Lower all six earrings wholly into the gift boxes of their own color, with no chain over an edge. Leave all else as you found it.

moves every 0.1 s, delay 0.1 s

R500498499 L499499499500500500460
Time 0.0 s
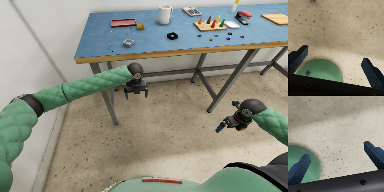C551 R619672323500600500599500514110e681608213 L490661373500600500599500514110e374615323

L500499498500500500460
L500498496500500500460
L500498495500500500460
L500499493500500500468
L501499492
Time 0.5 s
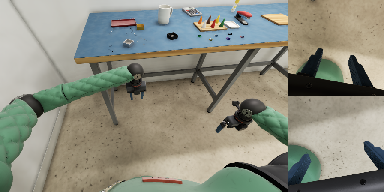C551 R619672323500600500599500514110e681608213 L490661371500600500599500514044e374615323

L501498492
L501498493
L500499494
L500499496
hold
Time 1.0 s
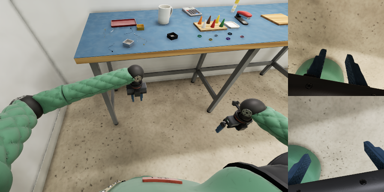C551 R619672323500600500599500514110e681608213 L491661368500600500599500514040e374616322

hold
hold
hold
L499498499
L499497499
hold
L499498499
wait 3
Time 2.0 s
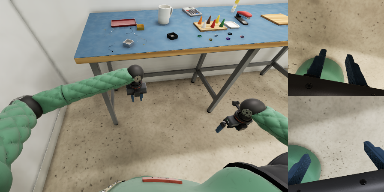C551 R619672323500600500599500514110e681608213 L490661368500600500599500514040e374616322

R499495499e501497504 L500495499e502496501
R499489499e501491504 L500489499e502491501
R500483499e501484504 L499483499e502485501
R500478499e501481503 L499479499e502481501
R500473500e501479504 L500474499e502478502
R499473500e501479504 L500473499e502478502
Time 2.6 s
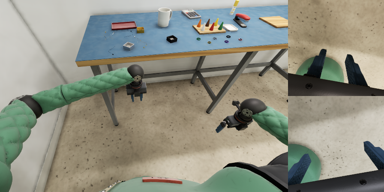C551 R619671323500600500599500514110e681606213 L490660367500600500599500514040e374614322

R499477499e501479504 L500476500e502480501
R500479499e501479503 L499478500e502481500
R500478499e501479503 L499478499e502480500
R500477499e501479503 L499478499e502479501
R499477499e501479504 L500477499e502479501
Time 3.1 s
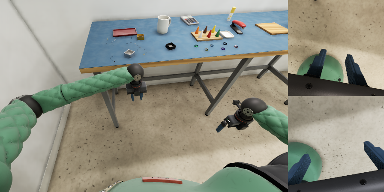C551 R619670323500600500599500514110e681607213 L490659367500600500599500514040e374614322

R499477499e501478504 L500477499e502479501
R500477499e501478504 L500478499e502479501
R500477499e501478504 L499478499e502479501
R499477499e501479504 L499477499e502479501
R499478499e501479504 L499477499e502480501
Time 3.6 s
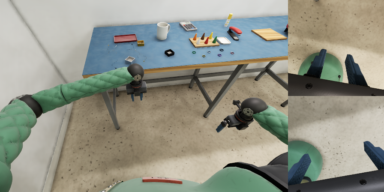C551 R619670322500600500599500514110e681606213 L490659367500600500599500514040e373614322

R500478499e501479504 L499478499e502480501
R500479499e501480504 L499479499e502481501
R499480499e500481504 L500480499e502482501
R499482499e500480504 L500482500e503481500
R500489499e500485504 L500489499e502486500
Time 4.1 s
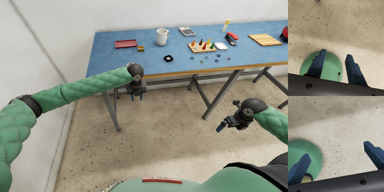C551 R619671322500600500599500514110e681607213 L490659367500600500599500514040e373614322

R500495499
hold
L499498500
hold
hold
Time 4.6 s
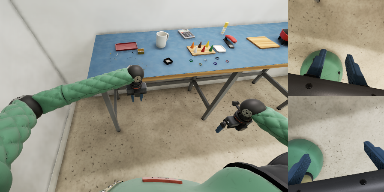C551 R619672322500600500599500514110e681608213 L490661367500600500599500514040e373615322

L501493499500501500482
L503487499
L507476500501503500500
L510467501501504500500
L513458501500505500500
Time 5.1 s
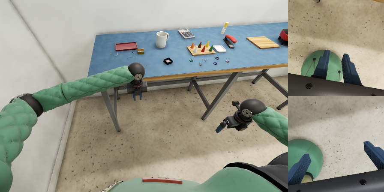C551 R619672322500600500599500514110e681608213 L493654368500600500599500511022e376612325

L514454501500506500500e512468524
L515451502500507500500e510454528
L515451502500508499500e513461524
L515451505500509499500e515459523
R499498499 L512453510500509500500e513453522
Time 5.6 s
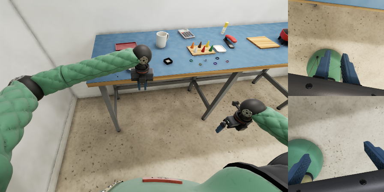C551 R619672322500600500599500514110e680608213 L500633369500600500600500500022e380597335

L508462523500508500500e514461518
L504475536500508500500e515477513
L499487545500508500500e515487510
L497494547500508500500e513491508
L495498549500508499500e515493508
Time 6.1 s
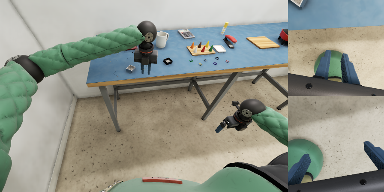C551 R619672322500600500599500514110e680608213 L504617383500600500599500485022e386580343

L495500548500507499500
L496506541501506500500
L496511533501505500500
L497513519501503500500
L498511508
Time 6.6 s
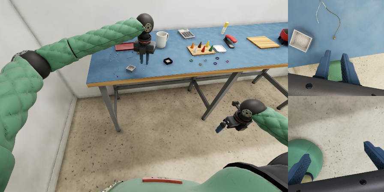C551 R619672322500600500599500514110e680608212 L502620408500600499596499472022e392578345

L499507501501501500500
hold
hold
hold
L499501498
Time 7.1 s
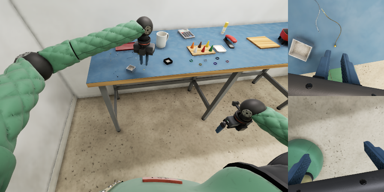C551 R619672322500600500599500514110e680608212 L502622409500600500596500471022e392579345

L499504498
L498509497
L498512497
L498515497
L498514497
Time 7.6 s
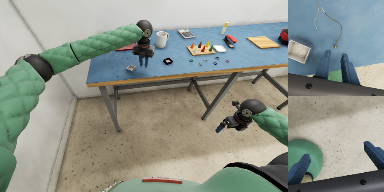C551 R619672322500600500599500514110e680608212 L501627408500600500596500471022e392582345

L498511498e503505500
L499506499e504502501
L499502499
hold
hold
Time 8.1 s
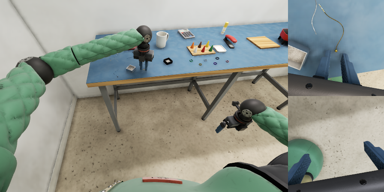C551 R619672322500600500599500514110e680608212 L501632408500600500596500471022e391584344

hold
L499499499
L500500500
L500502501
L499502500
L499502500
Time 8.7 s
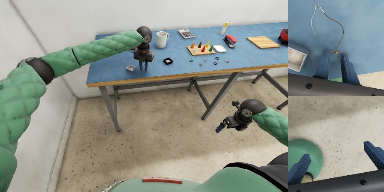C551 R619672322500600500599500514110e680608212 L501633408500600500596500471022e392584344

L499502500
L500502500
L500502501
L500501501
L499498499
